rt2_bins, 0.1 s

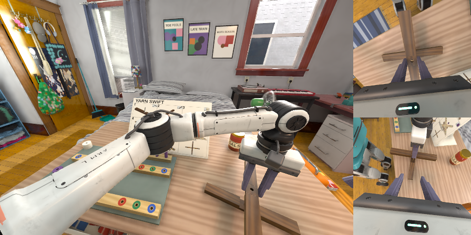R 464 -269 215, 4 57 -82, 100 -6 0, 59. L 476 -85 104, 0 0 -100, 6 100 0, 35. Base. Camera 154 38 477, 82 37 -43, 41 -91 0

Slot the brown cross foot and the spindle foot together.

0 128 128 128 128 128 128 137 128 128 125 128 128 128 208 128 128 128
